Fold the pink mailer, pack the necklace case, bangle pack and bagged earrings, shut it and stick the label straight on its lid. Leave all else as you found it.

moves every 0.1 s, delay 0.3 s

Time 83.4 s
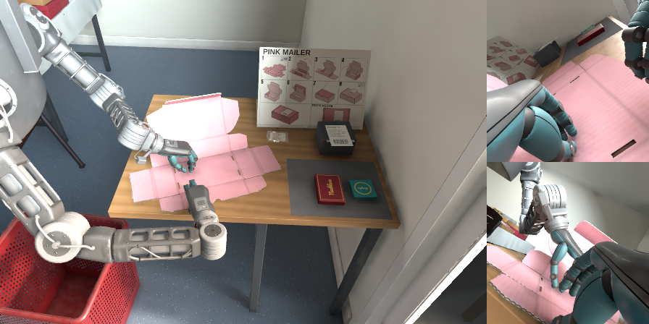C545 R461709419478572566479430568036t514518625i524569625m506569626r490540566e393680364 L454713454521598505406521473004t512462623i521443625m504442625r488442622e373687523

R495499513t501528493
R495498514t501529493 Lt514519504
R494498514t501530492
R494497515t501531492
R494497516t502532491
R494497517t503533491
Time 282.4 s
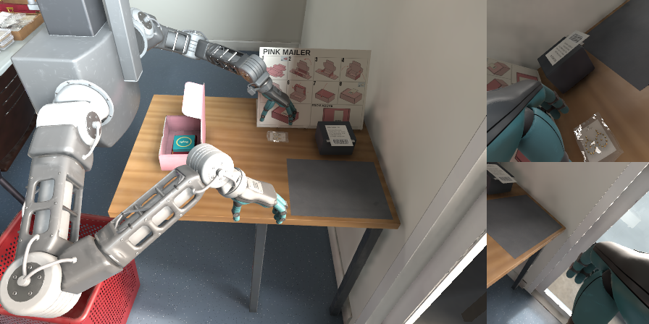C545 R508669374500600500599500517081t515499624i521595625m504595625r488596621e414645316 L533699509498600500400498507092t514507624i521400625m504400625r487399621e448661577

L504518486
L504523483
L503522487
L501521494
L500519498e499504498
L500516500
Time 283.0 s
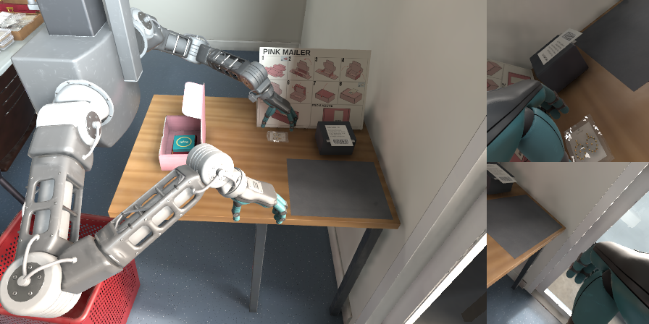C545 R508669374500600500599500517081t515499624i521595625m504595625r488596621e414645316 L535706503498600500400498507092t514507624i521400625m504400625r487399621e450666572

L500511500
L500506500
hold
Lm501498501
Lm501497501
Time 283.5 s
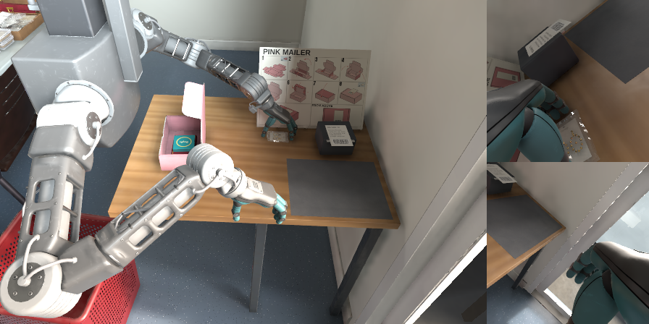C545 R508669374500600500599500517081t515499624i521595625m504595625r488596621e414645316 L535713502499600500400499507092t514507624i521400625m504401624r487399621e449668572

hold
Lm500497501
Lm500496502
hold
L499504500
L499504500500500502500m501495501
hold
Lm501494500
L499504500
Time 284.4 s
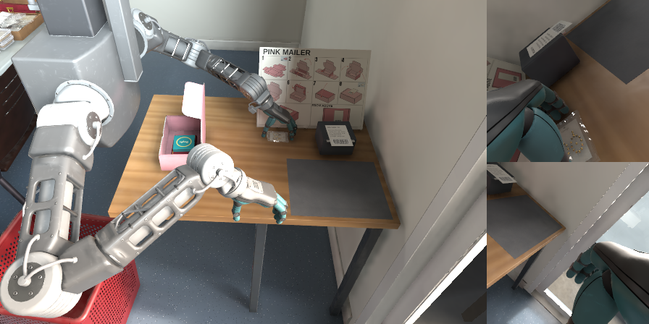C545 R508669374500600500599500517081t515499624i521595625m504595625r488596621e414645316 L535713503500600500400500507091t514507624i521400625m504402626r487399621e449668572

Lm500493500
hold
Lt501494500i500506500m500501500r500506500
Lm500503500
Li500506500m500504500r500506500
Lt500495500i500506500m500505500r500506500
Lt500495500i500506500m500505500r500506500
Lt500494500i500506500m500506500r500506500
Lt500495500i500506500r500505500
Lt500495500i500506500m500506501r500505500
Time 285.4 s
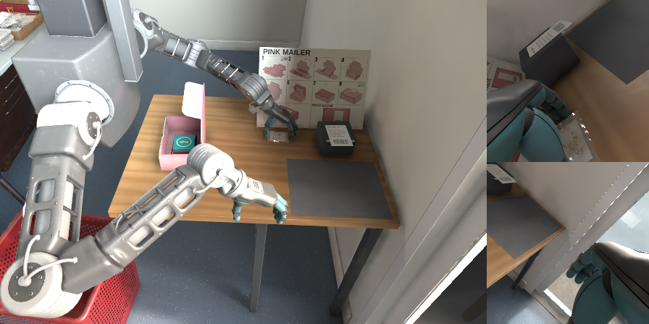C545 R508669374500600500599500517081t515499624i521595625m504595625r488596621e414645316 L536713503500600500400500507079t515500624i521409625m504402625r487408621e449668572

Lt500499500i500502500m500506501r500505500
Lr500505500
Lr500500501
Lt500499500r500499500
Lm500505500
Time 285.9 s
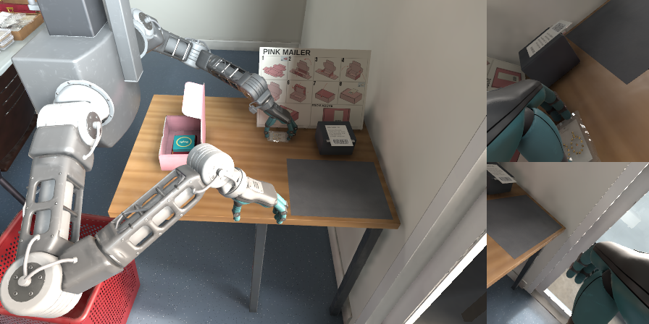C545 R508669374500600500599500517081t515499624i521595625m504595625r488596621e414645316 L536713503500600500400500507072t515496624i521413625m504405625r487415621e449668572

hold
Lt500496500i500503500m500501500
Lt500491500i500506500m500501500r500501500
Lt500489500i499507500
Li499508500m500503501
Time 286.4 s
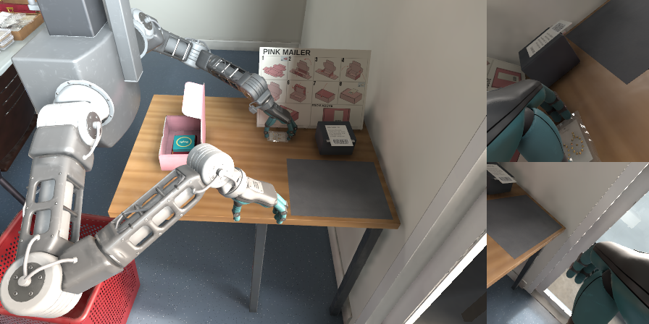C545 R508669374500600500599500517081t515499624i521595625m504595625r488596621e414645316 L536713503500600500400500507071t515496624i521413625m504407625r487414621e449668572

Lm500504501r500502500
hold
Li500508500
hold
L498500500
L498496500500500501500
L499491501500500500500
L501486501
L502478501
L502469500
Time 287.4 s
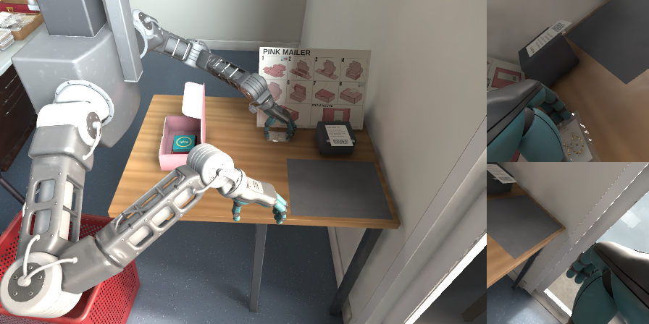C545 R508669374500600500599500517081t515499624i521595625m504595625r488596621e414645316 L535712502499600500400499507067t515494624i521414625m504410625r487415621e450667572

L501460501
L501455503
L502453507
L502452511
L503451514500501500500e508479507
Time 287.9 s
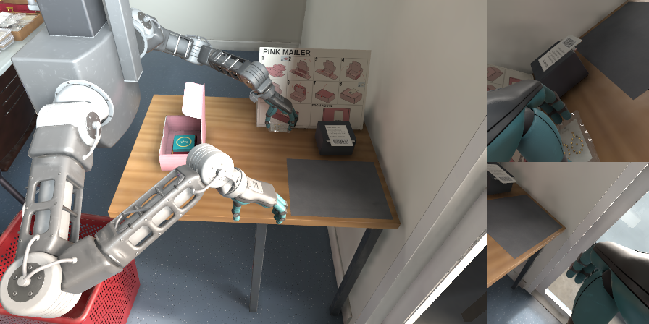C545 R508669374500600500599500517081t515499624i521595625m504595625r488596621e414645316 L536699503500600500400500507067t515494624i521414625m504411625r487415621e452664573

L503451515e508478507
L504451516500501501500
L503455515501501501500
L502472509
L501490503
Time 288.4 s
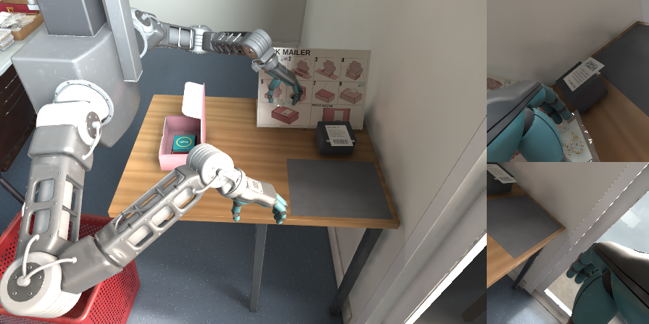C545 R508669374500600500599500517081t515499624i521595625m504595625r488596621e414645316 L537671509500600500400500508067t515494624i521414625m504411625r487416621e457653577

hold
hold
L500500500 B499500500
B494500502
B485500504
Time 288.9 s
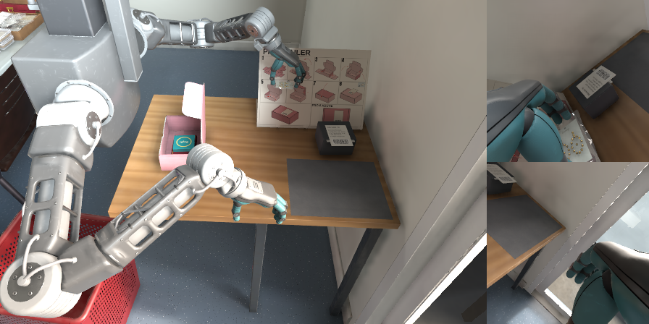C545 R508669374500600500599500517081t515499624i521595625m504595625r488596621e414645316 L537661512499600501400499508067t515494624i521414625m504411625r487416621e458650577

B474500508
B462500511
B452500514
B445500516
B439501517
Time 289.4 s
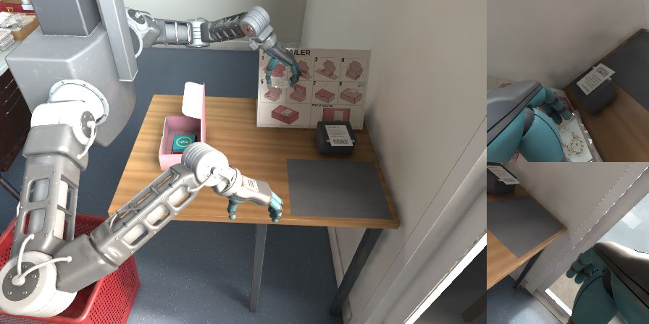C545 R502669376500600500598500519081t515499624i521595625m504595625r488596621e408645317 L529661515499600501400499507067t515494624i521414625m504411625r487416621e446650578

B434503519
B431504520
B430504520
B432505519
B435506519
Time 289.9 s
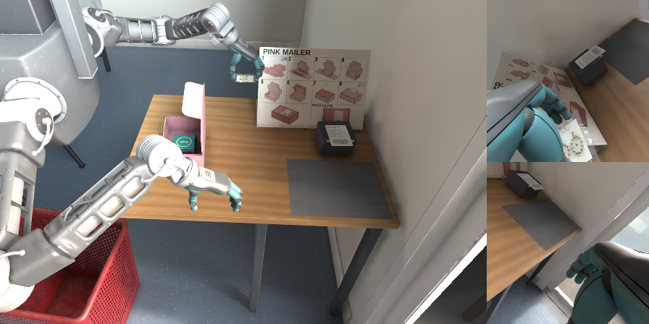C545 R479669383500600500597500524081t515499624i521595625m504595625r488596621e389645319 L498661523499600500400499501067t515494624i521414625m504411625r487416621e415650582

B440506518
B447506516
B456506513
B465505510
B475504507
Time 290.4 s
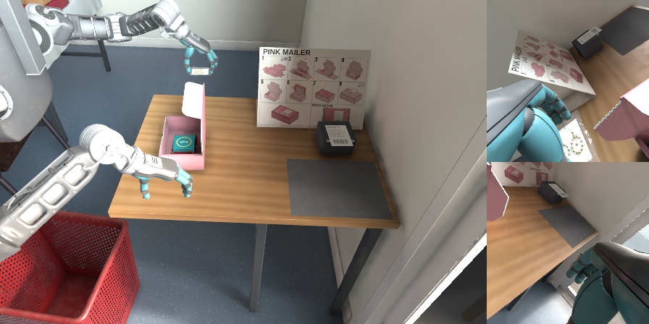C545 R448669393500600500595500531081t515499624i521595625m504595625r488596621e364645322 L458661534499600501400499494067t515494624i521414625m504411625r487416621e371650586

B486503504
Lt502491500r500501500
hold
hold
hold
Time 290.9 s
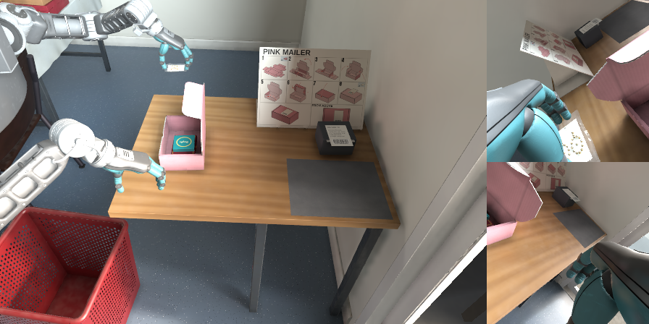C545 R433669397500600500594500534081t515499624i521595625m504595625r488596621e351645324 L437662539499600500400499491067t515494624i521414625m504411625r487416621e349650588

hold
hold
hold
L500517502
L500535504500501500500
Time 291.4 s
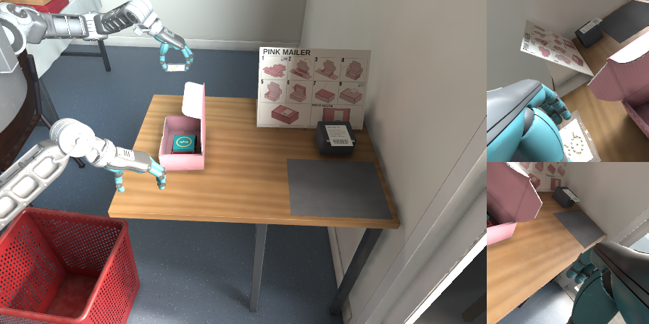C545 R434669397500600500594500534081t515499624i521595625m504595625r488596621e352645324 L438661539499600500400499491067t516494624i521414625m504411625r487416621e350650588

L500545505500502501500
L500544505
L500543505499501500500t500491500r500501500
L500540504499501500500
L500526503
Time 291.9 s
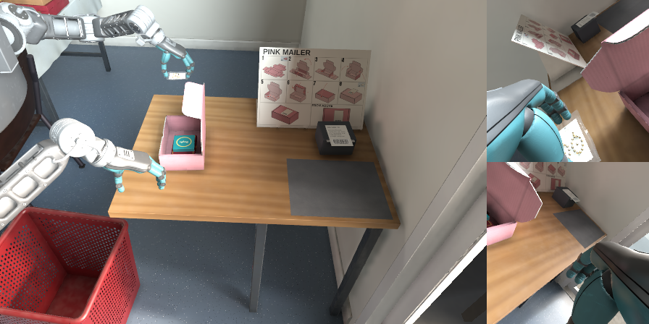C545 R434669397500600500594500534081t515499624i521595625m504595625r488596621e352645324 L439675540498600501400498493067t516494624i521414625m504411625r487416621e344655589

hold
hold
hold
hold
hold
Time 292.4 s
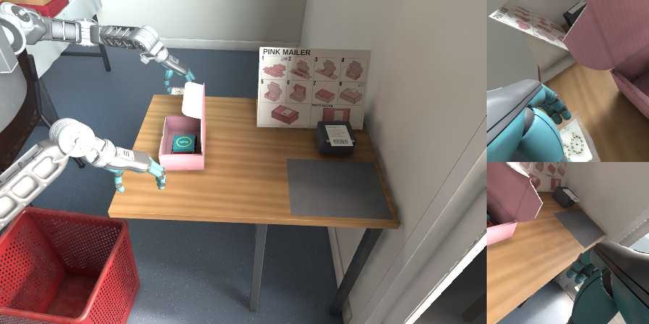C545 R434669397500600500594500534081t515499624i521595625m504595625r488596621e352645324 L439689542498600500400498494067t515494624i521414625m504411625r487417621e340657589

L502500482
L503501465
L504501454500501499500
L504502454
L504501456
L504501457e525509475
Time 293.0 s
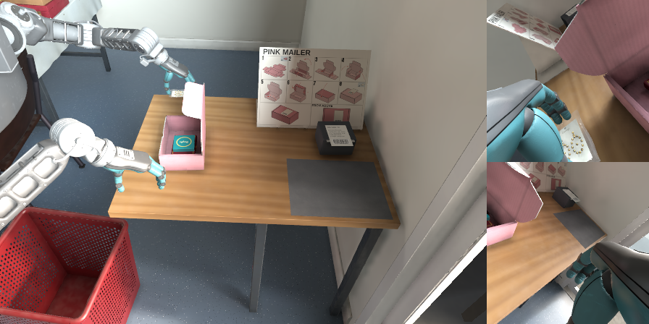C545 R434669398500600500594500534081t515499624i521595625m504595625r488596621e352645324 L439689535498600500400498494067t515494624i521414625m504411625r487417621e344660586

L504501456e525507474
L504501456
L504501456
L503502457
L504503459
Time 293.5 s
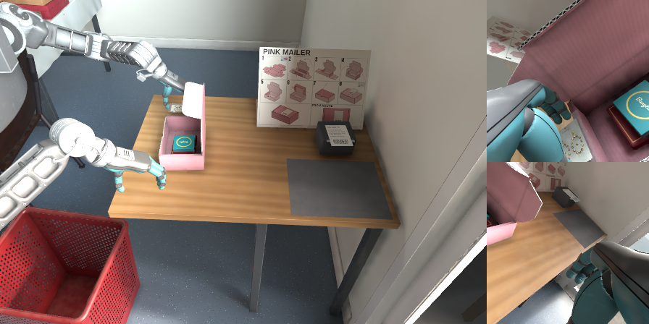C545 R434669397500600500594500534081t515499624i521595625m504595625r488596621e352645324 L442690509498600500400498494067t515494624i521414625m504411625r487417621e359667570

L504506462
L505513471
L506520482
L506524490
L505523494e499504495
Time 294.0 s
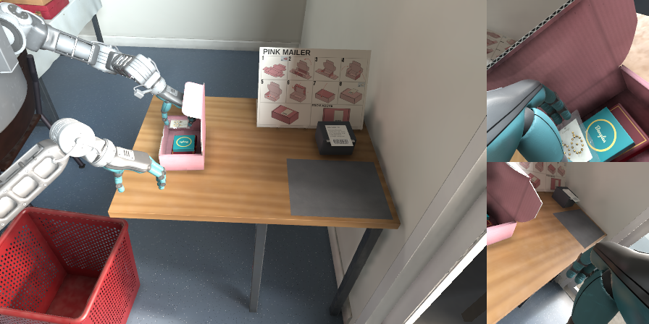C545 R434669397500600500594500534081t515499624i521595625m504595625r488596621e352645324 L445692488498600500400498494067t515494624i521414625m504411625r487417621e368670556

L502520496
L501515499
hold
hold
hold
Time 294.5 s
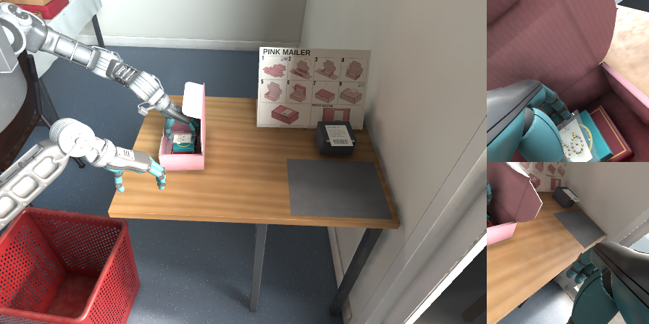C545 R434669397500600500594500534081t515499624i521595625m504595625r488596621e352645324 L448703484498600500400498494067t515494624i521414625m504411625r487417621e368673553

L499502501t500493500i500506500r500501500
Lt500498500i500502500
Lt500501500i500499500m500499500r500499500
Lt500503500i500497500m500496500r500496500
Lt500505500i500495500m500494500r500494500
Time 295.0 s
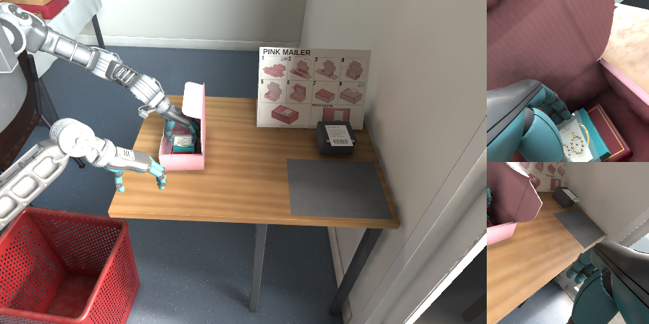C545 R434669397500600500594500534081t515499624i521595625m504595625r488596621e352645324 L448704484499600500400499494067t515494624i521414625m504411625r487417621e367673553

L500501500t500505500i500493500m500498500r500488500
Lt500503500i500496500
Li500497500m500501500r500496500
Lt500499500
Li499500500r500501501
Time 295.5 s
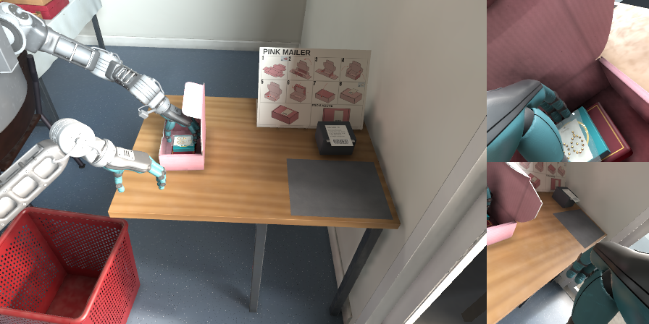C545 R434669397500600500594500534081t515499624i521595625m504595625r488596621e352645324 L447704484498600500400498494077t515499624i521409625m504406625r487410621e367673553

hold
Li500501500
hold
R501500501501500500500t500507500i500493500m500494500r500494500 L499498500
R506500507504501501500t500513500i500487500m500488500r500488500 L498488502
R513499513508503502500t500513500i500487500m500488500r499488500 L497476505
R517499517510504502500t500512500i500487500m500488500r499488500 L495469513
R517499518510504502500t500511500i500488500m500488500r500488500 L493469522
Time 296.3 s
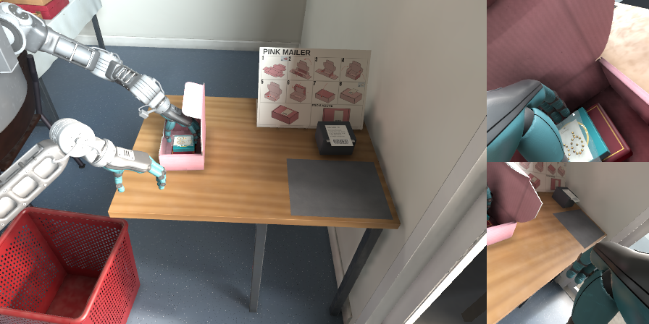C545 R434669398500600501594500534074t515502624i521591625m504592625r488593621e353646325 L447704484498600500400498494078t515500624i521407625m504407625r487406622e368673553

R515500518510503502500t500510500i500495500m500490500r500489500 L492480535
R515500517510503502500t500502500i500495500m500495500r500495500 L494490546e483491535
R516499517511504502500t500502500m500497500r500497500 L495497553e477490539
R516499518511504502500i500499500m501500500 L495498555
R516499517510504502500t501509498i500496499m500497499 L495498555
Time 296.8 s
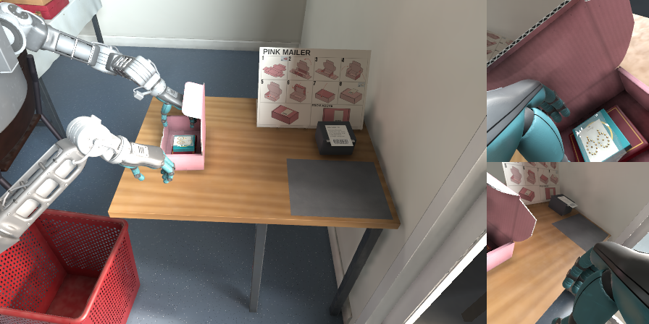C545 R441668406496599517596499528040t515519624i521574625m504574625r487575622e360654331 L444691493499600500400499494078t515500624i521407625m504407625r487406622e366670560

R516500517510504502500t501502500i500499500m500499500 L495499555
R516500517510503502500t501507499i500495500m500497500 L496499555500499501500
R516500517510503502500t500497501i500501501m500501501 L496498552499499501500
R516499517510504502500 L501494543495500500500
R516500517510504502500 L507490532491500500500
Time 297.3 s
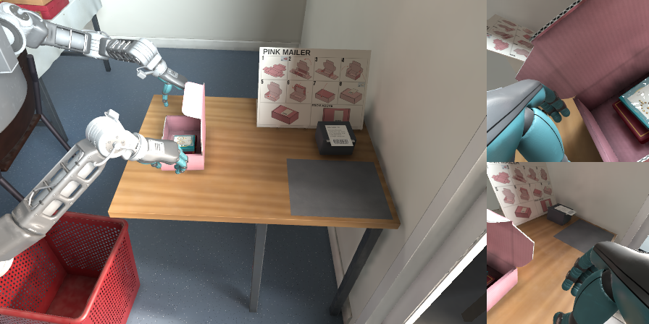C545 R450668417493593537598499521031t515524624i521570625m504570625r487572622e368663340 L441689524499600500400499494078t515500624i521407625m504407625r487406622e348662582

R516500517510504502500 L516485516484499500500
R516500517510504501500 L523480502478499499500e505497499
R516499517510504501500 L528477493475499499500
R516500517510503502500 L528476491474499499500
R516500517511503502500 L528477490474499499500
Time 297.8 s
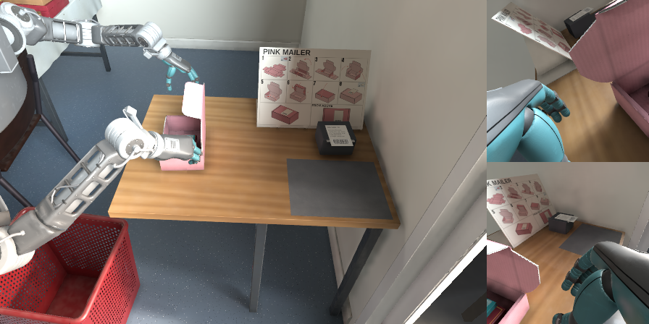C545 R458667427492584554599500514034t515522624i521571626m504571625r487572622e373669349 L444684540499598482400498494078t515500624i521407625m504407625r487406622e342658588

R516500517511504502500 L529477490474499499500
R515500517510504502500 L529478489474499499500
R514500516509503502500 L527480490475499499500
R509501510506502501500 L517487494484500500500
L506495497494500500500
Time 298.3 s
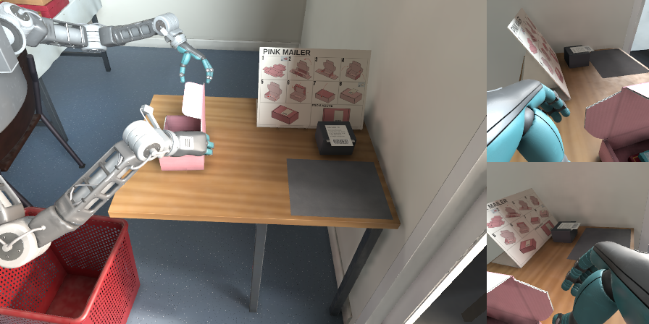C545 R465667436493573568600501509034t515522624i521571626m504571625r487572622e376673356 L457672534501583444400497494078t515500624i521407625m504407625r487406622e349661583

R500500500
hold
hold
L500500501
L500500501
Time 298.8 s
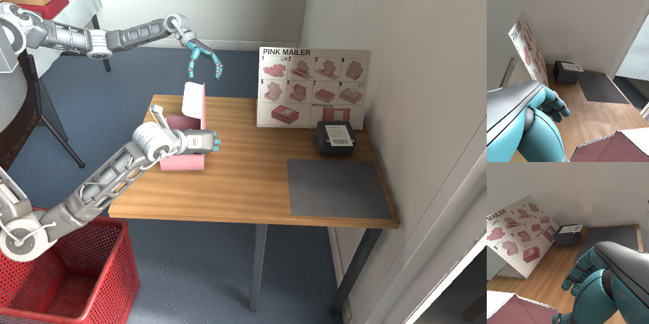C545 R469667441494567574600503506034t515522624i521571626m504571625r487572622e378675361 L465666531502567426400497494078t515500624i521407625m504407625r487406622e354663578

R500499500
hold
L501500500
hold
hold
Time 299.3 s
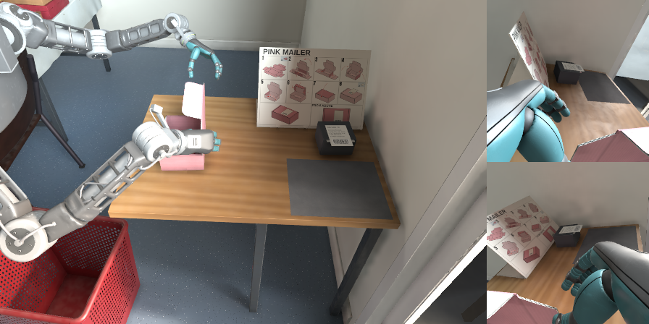C545 R469666441494567574600503506034t515522624i521571626m504571625r487572622e378674361 L465666531502567426400497494078t515500624i521407625m504407625r487406622e354663578

R499507507500500499500 L499507493500500499500t500487500i500513500m500512500r500511500
R498513514500500498500 L498513486500500498500
R496517518500500498500 L497516482500500498500t500487500i500512500m500512500r500511500
R496516517501501498500 L498515482500500497500t500489500i500512500m500512500r500512500
R497517518501501497500 L499515482500500497500t500490500i500505500m500507500r500511500
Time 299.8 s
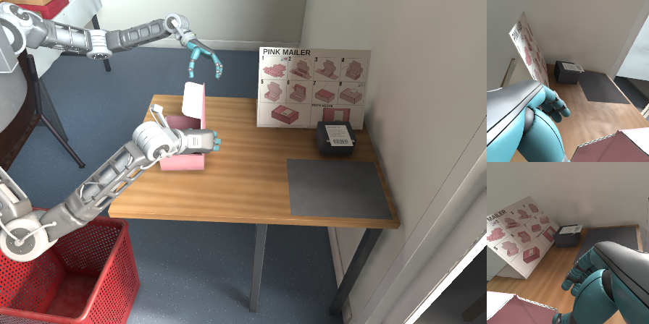C545 R469668442494567574600502506034t515522624i521571626m504571625r487572622e377676362 L465668530503567426400498494066t515494624i521414625m504413626r487412622e354665577

R498515516 L499514484t500497500i500505500m500506500r500505500
R498510510500500499500 L499509490500500499500t500498500i500503500m500503500r500504500
Li500502500m500501500
Lt500491499i500505499m500503499
Lt500498500i500502500m500502500
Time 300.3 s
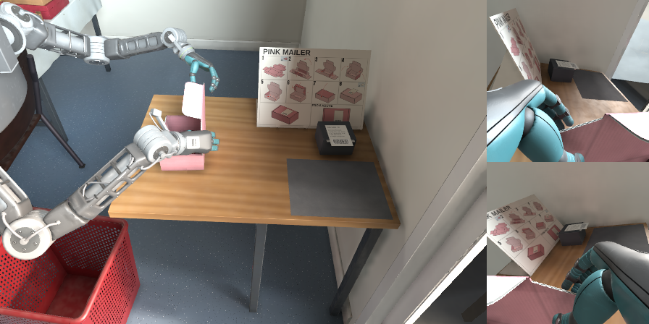C545 R468676451497567575600498505034t515522624i521571626m504571625r487572622e375680365 L465675521506567426400502494039t515480624i521426625m504426626r487426622e352669574

Rt500505500i500494500m500495500r500495500 Lt500497500i500504500m500505500r500506500
R500500500 Lt500498500i500503500m500505500
Rt500505500i500493500m500495500r500495500 Lt500497500i500504500m500505500r500506500
Rt500504500i500493500m500495500r500495500 Lt500496500i500504500m500505500r500506500
Rt500504500i500494500m500495500r500495500 Li500504500m500505500r500506500
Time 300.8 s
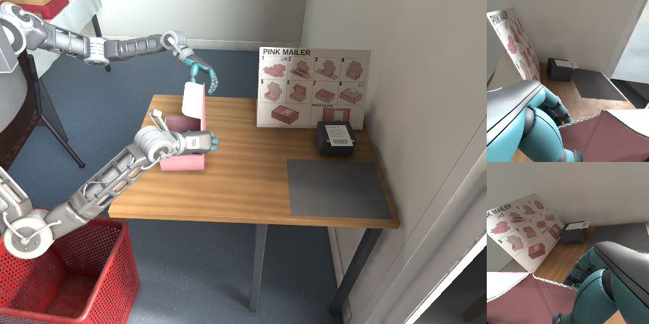C545 R467676451497567575600498505032t515523624i521570626m504571625r487571622e375680366 L465676520506567426400502494031t515476624i521431625m504430625r487429622e352669574

Rt500504500i500493500m500495500r500495500 Lt500497500i500504500m500505500r500506500
Rt500504500i500493500m500494500r500495500 Lt500496500i500504500m500505500r500506499
Rt500504500i500493500m500495500r500495500 Li500504500m500505500r500506499
Rt500504500i500493499m500494500r500495500 Lt499496500i500504500m500505500r500506500
Rt499504500m500494500r500495500 Lt499496500i500504500m500505500r500505500
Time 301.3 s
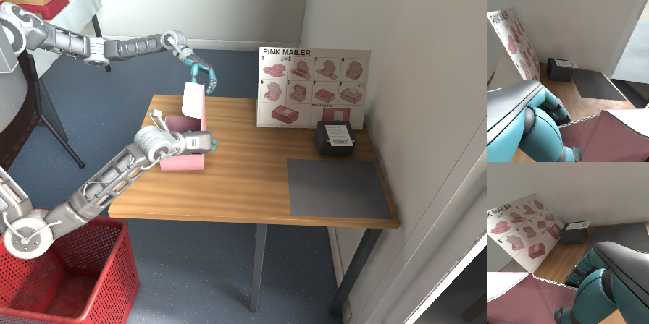C545 R467676451497567575600498505014t515531624i521558626m504561626r487562622e375680366 L465676521506567426400502494018t516471624i521437625m504439625r487440622e352669574

Rt499505500i500498499m500494500r500495500 Lt500496500i500504500m500505500r500504500
Rt500505500i500499500m500495500r500495500 Lt500496500i500504500m500505500
Rt500504499i500497499m500499499r500492500 Lt500496500i500505500m500504500r500502500
Rt501510496i499492497m500498498 Lt500496500i500505500r501500500
Rt502516493i499488495m501496497r501497499 Lt500499500i500502500m500501499
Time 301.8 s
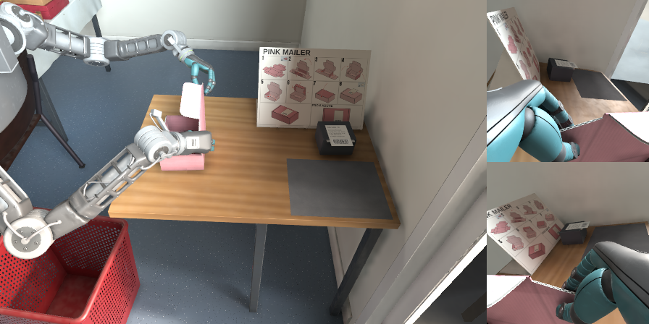C545 R467676452497567575600498505001t515536625i521552626m504552626r487554622e375680366 L465676521506567426400502494006t515465624i521443625m504446626r487448622e352669574

Rt502518493r501496498 Lt501493497i499502498m500503498r500502499
Rt502519493i499489495m500496498 Lt501486495i499506497m500505497
Rr500497499 Lt502482493i499508496m500506497
Lm500506497r500502499
Li500508497m501507497r501503499
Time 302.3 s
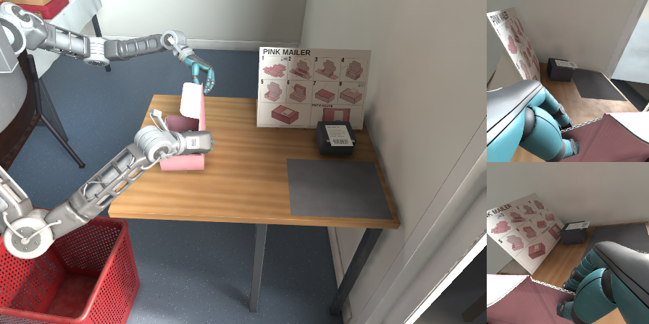C545 R467677452497567574600498505000t515537624i521550625m505551624r488550622e375680366 L465676521506567426400502494001t515463624i521447625m504448626r488448622e352669574

hold
Lt501484494
hold
R500500500500501500500 L500500500500499500500
R498500500500507500500 L497501500499492500500
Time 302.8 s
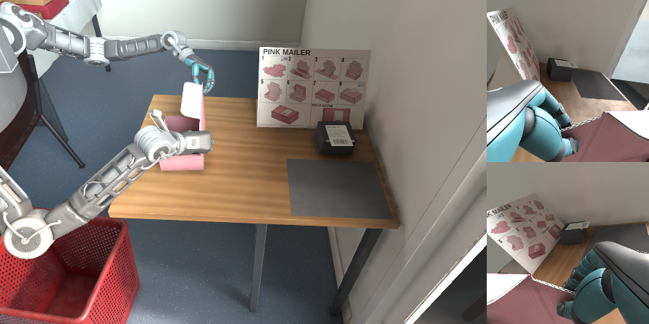C545 R467676452497567575600498505000t515537624i521550625m504550624r487549622e375680366 L465676520506567426400502494000t515461624i521448625m505449625r488449621e352669574

R495500501500514500500 L494501500499485500500
R491500501500519500500 L491501499499482500500
R491500502500520500500r501496498 L491501498500481500500
R492500503500519500500 L492501497500481500500
R492501503501519500500 L492501496499481500500
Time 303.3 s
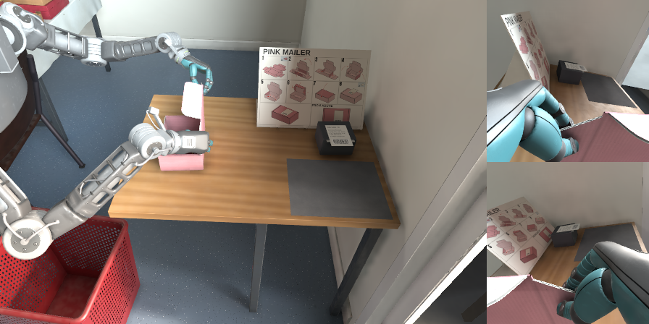C545 R467676452507567574600498492000t515537624i521550625m504550624r487550622e373682367 L464676521516566427402503480000t515462624i521448625m505449626r488449621e349671575

R491501504502520499500 L491501494498480500500
R490501505502520499500 L491501494497480499500
R490501507503519499500 L492501493497481499500
R491501508503519499500 L492501491497481499500
R492501510504518498500e491509527 L493501490497481498500e496519475
